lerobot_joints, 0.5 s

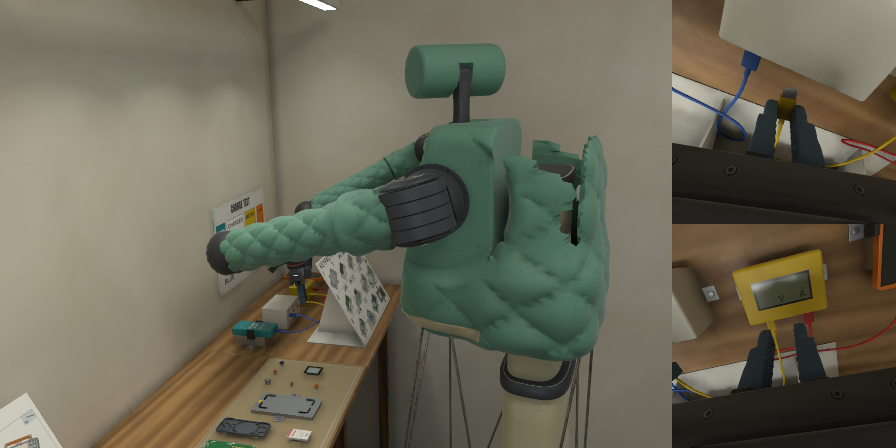R joints 98 61 -122 97 87 -64 25, 772 -483 142, 5 -3 -100, 21 -98 4, 21. L joints 74 -3 -98 75 -96 77 -78, 692 -312 86, -13 -6 -99, 40 -92 1, 15. Torso joints 802. Base. Camera -299 1286 791, 46 -86 -23, -89 -46 -3
{"right_j1.pos": 97.9, "right_j2.pos": 61.1, "right_j3.pos": -121.7, "right_j4.pos": 97.5, "right_j5.pos": 86.6, "right_j6.pos": -63.5, "right_j7.pos": 24.7, "right_grip.pos": 19, "left_j1.pos": 74.4, "left_j2.pos": -2.5, "left_j3.pos": -97.9, "left_j4.pos": 75.2, "left_j5.pos": -95.9, "left_j6.pos": 76.7, "left_j7.pos": -78.1, "left_grip.pos": 13, "t1.pos": 801.8, "forward.pos": 0.0, "left.pos": 0.0, "turn_left.pos": 0.0}

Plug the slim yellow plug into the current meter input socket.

{"right_j1.pos": 102.3, "right_j2.pos": 64.9, "right_j3.pos": -121.8, "right_j4.pos": 101.0, "right_j5.pos": 74.5, "right_j6.pos": -55.6, "right_j7.pos": 29.2, "right_grip.pos": 19, "left_j1.pos": 73.8, "left_j2.pos": -3.4, "left_j3.pos": -99.0, "left_j4.pos": 73.2, "left_j5.pos": -95.6, "left_j6.pos": 77.0, "left_j7.pos": -89.7, "left_grip.pos": 0, "t1.pos": 797.3, "forward.pos": 0.1, "left.pos": 0.0, "turn_left.pos": 0.0}
